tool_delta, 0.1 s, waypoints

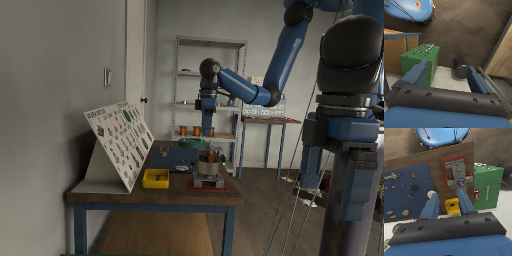R 60 155 877, 0 100 -1, 6 -1 -100, 46. L 219 150 354, 0 100 0, 7 0 -100, 94. Base. Camera 350, 1 16 99, 100 -6 0

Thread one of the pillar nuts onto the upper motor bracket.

R474427544501500502472 L499500500 B500501500
